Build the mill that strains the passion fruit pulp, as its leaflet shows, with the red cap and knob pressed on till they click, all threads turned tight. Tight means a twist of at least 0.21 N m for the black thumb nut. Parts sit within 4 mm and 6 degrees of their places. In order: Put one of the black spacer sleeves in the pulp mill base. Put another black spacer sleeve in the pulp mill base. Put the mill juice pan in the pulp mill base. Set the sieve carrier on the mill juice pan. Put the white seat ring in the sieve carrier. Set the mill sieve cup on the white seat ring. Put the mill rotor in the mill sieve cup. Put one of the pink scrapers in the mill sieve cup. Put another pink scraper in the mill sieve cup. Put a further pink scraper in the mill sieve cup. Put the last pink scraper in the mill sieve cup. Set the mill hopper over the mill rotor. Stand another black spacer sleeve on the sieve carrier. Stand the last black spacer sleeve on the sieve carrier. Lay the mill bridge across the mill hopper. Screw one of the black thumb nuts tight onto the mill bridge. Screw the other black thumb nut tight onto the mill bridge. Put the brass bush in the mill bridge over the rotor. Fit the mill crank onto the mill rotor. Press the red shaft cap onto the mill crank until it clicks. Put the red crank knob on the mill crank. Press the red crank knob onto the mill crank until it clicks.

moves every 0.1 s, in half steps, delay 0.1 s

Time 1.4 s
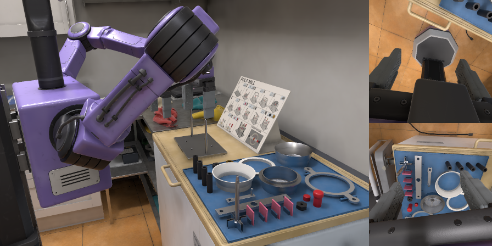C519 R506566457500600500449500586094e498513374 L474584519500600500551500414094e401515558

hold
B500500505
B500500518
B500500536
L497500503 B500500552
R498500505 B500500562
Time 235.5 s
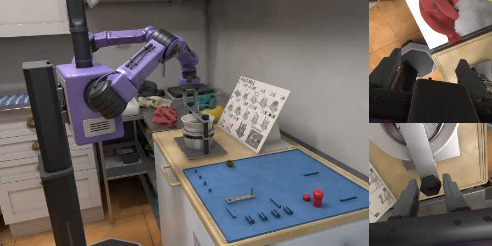C519 R503602610500600500404500474041e480524533 L455576672500600500595500469094e372526660

R500500500500362500500
R500500500500362500500
R500500500500362500500e513510494
R502500499502362499500
R500500500500362500500
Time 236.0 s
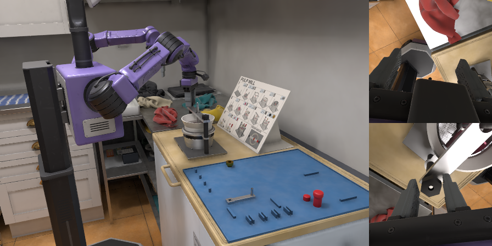C519 R503602610500600500470500405041e484527531 L455576672500600500595500469094e372526660

R500500500500362500500
R500500500500362500500
R500500500502362499500e507504496
R500500500502362499500
R499500498500362500500
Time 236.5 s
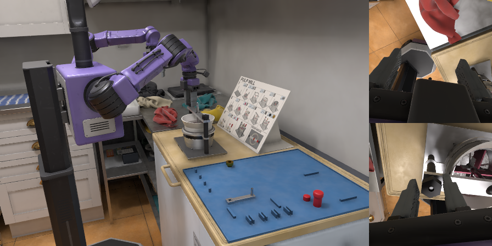C519 R503602610500600501571501430041e487529530 L455576672500600500595500469094e372526660

R499500498500362500500
R500500500500362500500
R500500500500362500500
R500500500500362500500
R500498500500362500500
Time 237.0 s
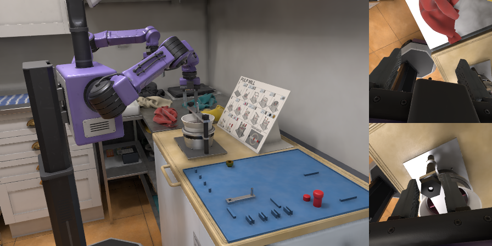C519 R503602610500600500597500522041e489531529 L455576672500600500595500469094e372526660

R500500500500362500500
R500500500502362499500e504502499
R500500500500362500500
R499500498500362500500
R500500500500362500500
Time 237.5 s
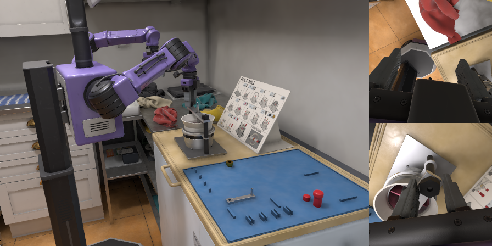C519 R503602610500600500534500594041e490532529 L455576672500600500595500469094e372526660

R500500500500370500500
R500500500500406500500
R500500500500448500500
R499500498
hold
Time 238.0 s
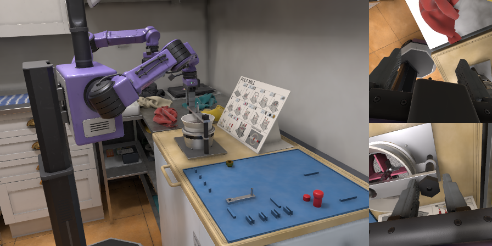C519 R503602611500600500474500597041e490533528 L455576672500600500595500469094e372526660

hold
hold
R500500500500504500460
R500500500500516500500
R501500502500552500500
R501500502500592500500
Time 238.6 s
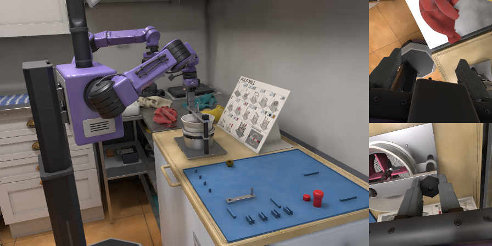C519 R503602610500600500475500597029e490533528 L455576672500600500595500469094e372526660

R501500502500622500500e494492502
R501500502500634500500
R501500502500636500500
R501500502500638500500
R501500502500638500500
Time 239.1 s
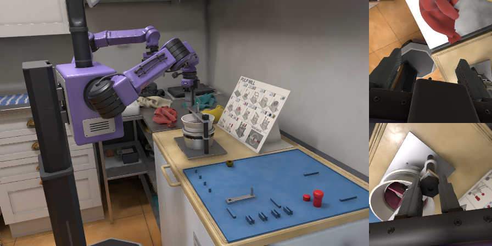C519 R503602610500600500552500585029e490532529 L455576672500600500595500469094e372526660

R501500502500638500500e492492503
R501500502500638500500
R501500502500638500500
R501500502500638500500
R501500502500638500500e489488504
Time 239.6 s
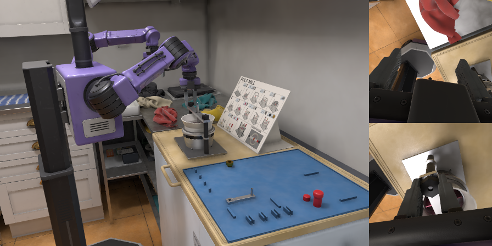C519 R503602610500600500600500502029e488531529 L455576672500600500595500469094e372526660

R501500502501638502500
R501500502501638502500
R501500502500638500500
R501500502500638500500
R499500503500638500500
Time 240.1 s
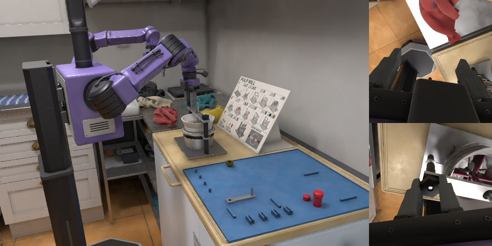C519 R503602610500600500556500417029e487529530 L455576672500600500595500469094e372526660

R499500503501640502500e487488506
R499500503501640502500
R499500503500638500500
R499500503500638500500
R499500503500638500500
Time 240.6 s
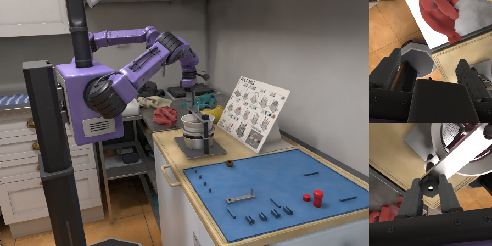C519 R503602610500600500460500408029e484527531 L455576672500600500595500469094e372526660

R501500502500638500500
R501500502500638500500e482488508
R501500502500638500500
R501500502500630500500
R501500502500594500500
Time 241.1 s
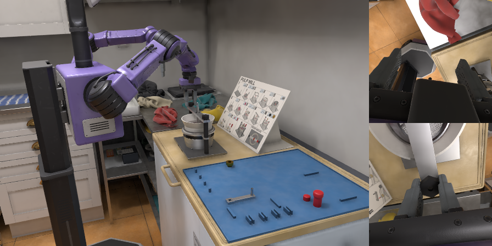C519 R503602610500600500401500484029e481525532 L455576672500600500595500469094e372526660

hold
hold
hold
hold
R501498502500500500500
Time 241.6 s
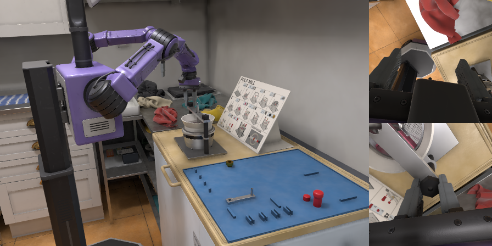C519 R503603610500600500403500525029e480524533 L455576672500600500595500469094e372526660

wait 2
R501498502500496500512
R501500502500484500500
R498500501500448500500
R499500498500408500500
R499500498500378500500
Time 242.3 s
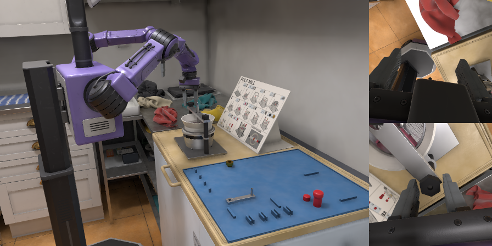C519 R503602611500600500400500510041e481524533 L455576672500600500595500469094e372526660

R500500500500366500500
R500500500500362500500e513510494
R500500500500362500500
R500500500500362500500
R500500500500362500500
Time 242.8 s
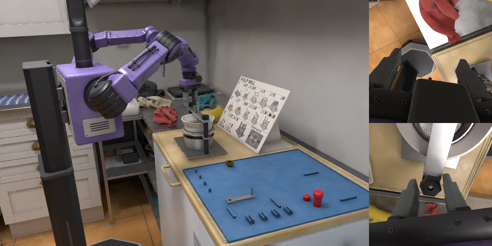C519 R503602610500600500428500431041e483526531 L455576672500600500595500469094e372526660

R502500499502362499500
R500500500502362499500
R500500500500362500500e507506496
R500500500500362500500
R500498500500362500500
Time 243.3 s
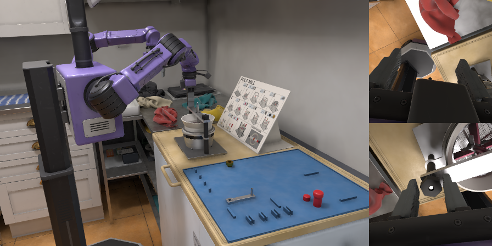C519 R503603610500600500519501402041e486528530 L455576672500600500595500469094e372526660

R500500500502362499500
R500500500502362499500
R499500498500362500500
R499500498500362500500
R500500500500362500500
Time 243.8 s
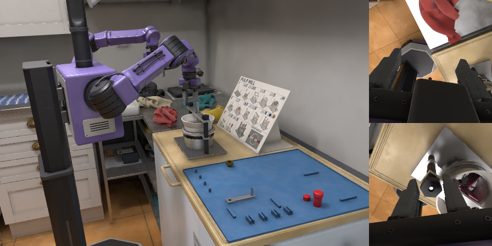C519 R503603610500600501593501463041e488530529 L455576672500600500595500469094e372526660

R500500500500362500500e503506497
R500500500500362500500
R500500500502362499500
R500500500502362499500
R500500500500362500500
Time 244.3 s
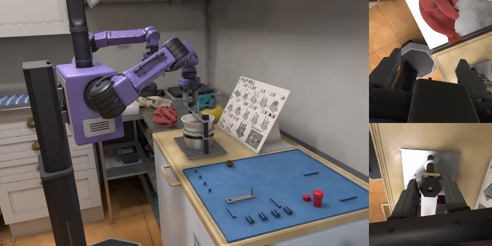C519 R503602610500600500581500558041e489532529 L455576672500600500595500469094e372526660

R500500500500362500500
R500500500500362500500e500502500
R499500498500370500500
R499498498500406500500
R499498498500448500500
